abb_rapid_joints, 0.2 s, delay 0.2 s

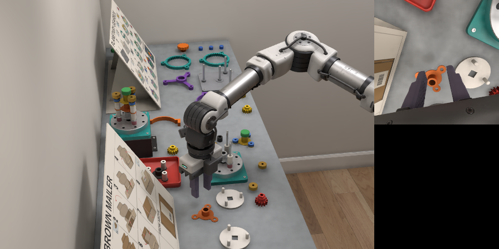R joints 57 104 -99 98 -78 79 92, 759 -86 859, 0 -1 -100, -81 -59 0, 34. Torso joints 580. Base. Camera 900 930 1740, -9 -83 -55, -99 12 -3
MoveAbsJ [57.5,103.8,-99.1,97.9,-77.7,79.4,92.0], vmax, fine, tool0;
g_MoveTo 34.0;
Set_torso [580.3];
Set_base [0.0,0.0,0.0];

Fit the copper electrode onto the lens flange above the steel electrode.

MoveAbsJ [55.2,103.5,-98.2,100.9,-78.4,79.7,93.3], vmax, fine, tool0;
